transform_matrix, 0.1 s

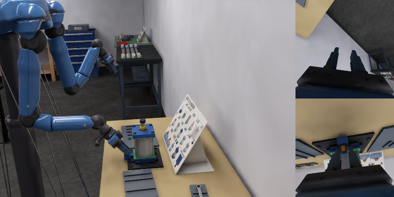R 461 -171 56, 63 4 -77, -6 100 0, 25. L 383 468 334, 39 34 -86, -64 77 0, 37. Base. Camera 504 -1656 843, 5 95 -32, 100 -6 -3
right matrix: -0.771 -0.062 0.634 0.461 -0.045 0.998 0.042 -0.171 -0.635 0.003 -0.772 0.056; gripper: 0.025
left matrix: -0.657 -0.643 0.393 0.383 -0.549 0.766 0.335 0.468 -0.517 0.004 -0.856 0.334; gripper: 0.037
base: 0.000 0.000 0.000

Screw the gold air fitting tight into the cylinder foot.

right matrix: -0.739 -0.296 0.606 0.462 -0.227 0.955 0.191 -0.170 -0.635 0.003 -0.773 0.057
left matrix: -0.657 -0.643 0.393 0.382 -0.549 0.766 0.335 0.468 -0.517 0.004 -0.856 0.334
